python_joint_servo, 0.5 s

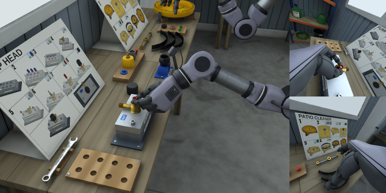R joints 25 -7 123 153 106 -139, 554 -177 1076, 28 18 -94, 62 -78 3, 96, tips 15 -12 123, 26 105 124, 5 106 125, -16 106 122, -40 102 103. L joints 0 13 110 -21 -63 117, 538 404 969, 82 -18 -55, -9 -98 18, 3, tips 15 -34 124, 21 -58 125, 5 -45 63, -12 -43 57, -28 -40 52. Torso joints 569. Base. Camera 339 1052 1474, 21 -78 -59, -97 -26 0
right.servo_j([0.439, -0.127, 2.144, 2.667, 1.854, -2.433])
right.gripper.move(0.096)
right.move_thumb(0.015, -0.012, 0.123)
right.move_index(0.026, 0.105, 0.124)
right.move_middle(0.005, 0.106, 0.125)
right.move_ring(-0.016, 0.106, 0.122)
right.move_little(-0.040, 0.102, 0.103)
left.servo_j([-0.007, 0.225, 1.922, -0.359, -1.103, 2.039])
left.gripper.move(0.003)
left.move_thumb(0.015, -0.034, 0.124)
left.move_index(0.021, -0.058, 0.125)
left.move_middle(0.005, -0.045, 0.063)
left.move_ring(-0.012, -0.043, 0.057)
left.move_little(-0.028, -0.040, 0.052)
torso.move(0.569)
base.move(0.000, 0.000, 0.000)

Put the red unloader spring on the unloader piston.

left.servo_j([-0.007, 0.226, 1.924, -0.358, -1.106, 2.038])
left.gripper.move(0.004)
left.move_thumb(0.015, -0.033, 0.124)
left.move_index(0.021, -0.059, 0.125)
